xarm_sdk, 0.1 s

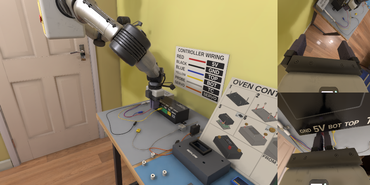R 344 -394 51, 0 0 -100, 0 -100 0, 7. L 425 -11 326, 11 -59 -80, -87 -45 21, 94. Base. Camera -116 -1053 460, 45 81 -38, 87 -49 -1
right.set_servo_cartesian([343.7, -394.3, 51.0, -179.9, 0.0, 0.0])
right.set_gripper_position(66)
left.set_servo_cartesian([424.5, -10.8, 325.6, 165.4, -34.4, -54.4])
left.set_gripper_position(850)
base.move(0.0, 0.0, 0.0)

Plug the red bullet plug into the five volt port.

right.set_servo_cartesian([351.4, -394.6, 53.0, -180.0, -0.9, 0.0])
right.set_gripper_position(2)
left.set_servo_cartesian([425.6, -10.9, 326.1, 165.4, -34.5, -54.5])
